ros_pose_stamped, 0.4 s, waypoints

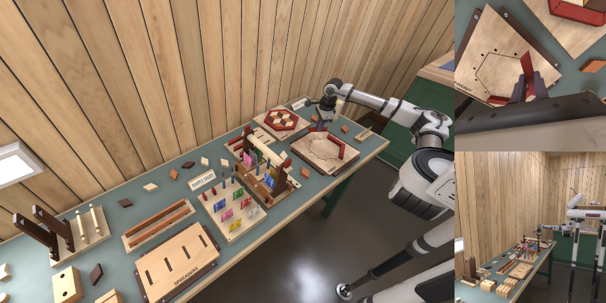R 703 -270 85, 0 0 -100, 82 -58 0, 17. Base. Camera 258 570 809, 58 -37 -72, -57 -82 -4
pose: {position: {x: 0.7026, y: -0.2697, z: 0.0851}, orientation: {x: -0.888, y: -0.459, z: -0.002, w: 0.001}}
gripper: {position: 0.0169}
base: {forward: 0.0000, left: 0.0000, turn_left: 0.000}

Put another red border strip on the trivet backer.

pose: {position: {x: 0.6932, y: -0.2795, z: 0.0664}, orientation: {x: -0.867, y: -0.498, z: 0.002, w: -0.002}}
gripper: {position: 0.0099}
base: {forward: -0.0001, left: 0.0001, turn_left: 0.000}
